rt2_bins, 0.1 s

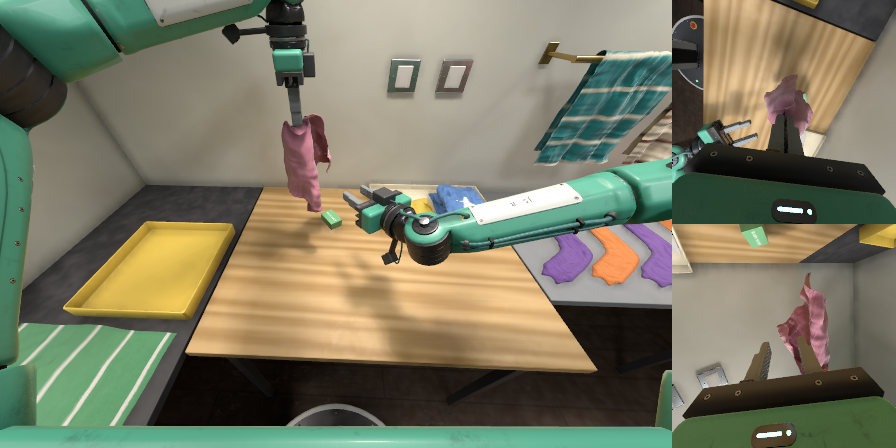R 576 -48 1020, 84 52 -15, -53 85 1, 39. L 644 84 1168, 0 -1 -100, 100 8 0, 2. Base. Head 0 43. Camera 138 -1 1334, 73 0 -69, 0 -100 0

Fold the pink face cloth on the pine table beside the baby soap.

0 133 134 129 128 127 123 163 128 127 128 128 128 140 253 128 128 128 128 128
